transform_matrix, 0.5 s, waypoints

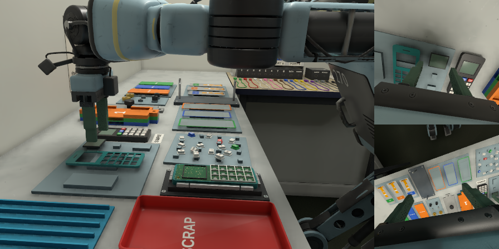R 409 -140 321, 0 0 -100, 0 100 0, 110. L 668 232 45, -1 0 -100, 10 -100 0, 60. Base. Camera 399 785 250, 14 -94 -31, -99 -15 2
right matrix: -1.000 0.000 0.000 0.409 0.000 1.000 0.000 -0.140 0.000 0.000 -1.000 0.321; gripper: 0.110
left matrix: 0.995 0.096 -0.007 0.668 0.096 -0.995 -0.004 0.232 -0.007 0.004 -1.000 0.045; gripper: 0.060
base: 0.000 0.000 0.000

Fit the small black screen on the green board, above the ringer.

right matrix: -1.000 0.000 0.000 0.409 0.000 1.000 0.000 -0.139 0.000 0.000 -1.000 0.321
left matrix: 0.995 0.096 0.001 0.678 0.096 -0.995 -0.002 0.231 0.000 0.002 -1.000 0.035
